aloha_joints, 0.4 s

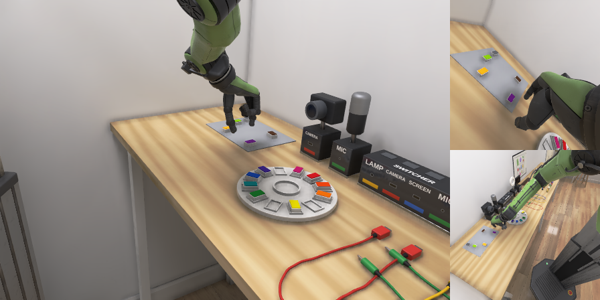R joints -33 53 103 -58 82, 302 -511 930, -4 -14 -99, 65 -76 8, 29, tips 15 16 124, 15 78 126, 6 43 74, -10 40 66. Torso joints 899. Base. Camera -573 -473 1245, 91 1 -41, 2 -100 3
[-0.577, 0.924, 1.791, -1.010, 1.437, 0.31, 0.015, 0.016, 0.124, 0.015, 0.078, 0.126, 0.006, 0.043, 0.074, -0.010, 0.040, 0.066, 0.899, 0.000, 0.000, 0.000]

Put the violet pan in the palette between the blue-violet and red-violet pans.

[-0.511, 0.886, 1.748, -1.031, 1.389, 0.31, 0.015, 0.015, 0.124, 0.015, 0.078, 0.126, 0.006, 0.043, 0.075, -0.010, 0.040, 0.066, 0.899, 0.000, 0.000, 0.000]
